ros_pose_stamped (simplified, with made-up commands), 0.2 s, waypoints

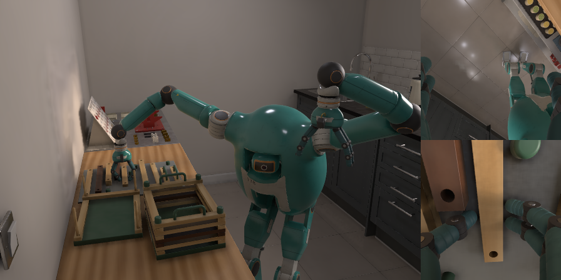R 259 -678 825, -2 2 -100, -73 68 3, 32, tips 0 -25 145, 12 24 147, -12 24 147. L 399 314 1169, 0 0 -100, 0 -100 0, 126, tips 0 75 145, 12 -74 147, -12 -74 147. Base. Camera 1425 590 1552, -80 -52 -31, -54 84 -2
right_pose: {position: {x: 0.2594, y: -0.6780, z: 0.8247}, orientation: {x: 0.399, y: -0.917, z: -0.013, w: 0.003}}
right_gripper: {position: 0.0317}
right_thumb: {thumb_x: 0.0000, thumb_y: -0.0246, thumb_z: 0.1449}
right_index: {index_x: 0.0115, index_y: 0.0242, index_z: 0.1467}
right_middle: {middle_x: -0.0115, middle_y: 0.0241, middle_z: 0.1469}
left_pose: {position: {x: 0.3986, y: 0.3136, z: 1.1687}, orientation: {x: 1.000, y: 0.000, z: 0.001, w: 0.001}}
left_gripper: {position: 0.1261}
left_thumb: {thumb_x: 0.0000, thumb_y: 0.0751, thumb_z: 0.1454}
left_index: {index_x: 0.0115, index_y: -0.0741, index_z: 0.1465}
left_middle: {middle_x: -0.0115, middle_y: -0.0741, middle_z: 0.1465}
base: {forward: 0.0000, left: 0.0000, turn_left: 0.000}

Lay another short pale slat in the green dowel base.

right_pose: {position: {x: 0.2589, y: -0.6781, z: 0.8236}, orientation: {x: 0.399, y: -0.917, z: -0.014, w: 0.005}}
right_gripper: {position: 0.0238}
right_thumb: {thumb_x: 0.0000, thumb_y: -0.0216, thumb_z: 0.1459}
right_index: {index_x: 0.0115, index_y: 0.0192, index_z: 0.1467}
right_middle: {middle_x: -0.0115, middle_y: 0.0181, middle_z: 0.1469}
left_pose: {position: {x: 0.3986, y: 0.3131, z: 1.1688}, orientation: {x: 1.000, y: 0.000, z: 0.001, w: 0.001}}
base: {forward: 0.0001, left: -0.0001, turn_left: 0.000}
